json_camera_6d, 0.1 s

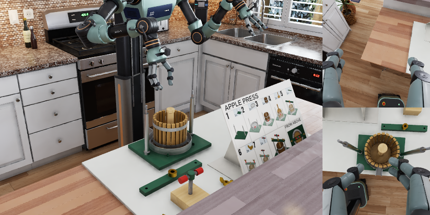R 12 -94 1340, 28 95 13, -69 30 -66, 50, tips 0 -34 146, 12 33 147, -12 33 147. L 525 -419 1833, 56 83 -4, -58 36 -72, 126, tips 0 75 145, 12 -74 147, -12 -74 147. Base. Camera 746, 0 -91 -42
{"right": {"position": [0.012, -0.094, 1.340], "rotation": [0.663, -0.092, -0.743, -0.694, 0.297, -0.656], "gripper": 0.050, "thumb": [0.000, -0.034, 0.146], "index": [0.012, 0.033, 0.147], "middle": [-0.012, 0.033, 0.147]}, "left": {"position": [0.525, -0.419, 1.833], "rotation": [0.587, -0.427, -0.688, -0.585, 0.364, -0.725], "gripper": 0.126, "thumb": [0.000, 0.075, 0.145], "index": [0.012, -0.074, 0.147], "middle": [-0.012, -0.074, 0.147]}, "base": [0.000, 0.000, 0.000]}

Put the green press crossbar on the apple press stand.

{"right": {"position": [0.012, -0.094, 1.340], "rotation": [0.663, -0.092, -0.743, -0.694, 0.296, -0.656], "gripper": 0.050, "thumb": [0.000, -0.035, 0.146], "index": [0.012, 0.033, 0.147], "middle": [-0.012, 0.033, 0.147]}, "left": {"position": [0.525, -0.419, 1.833], "rotation": [0.587, -0.428, -0.687, -0.585, 0.363, -0.725], "gripper": 0.126, "thumb": [0.000, 0.075, 0.145], "index": [0.012, -0.074, 0.147], "middle": [-0.012, -0.074, 0.147]}, "base": [-0.018, -0.042, 0.060]}
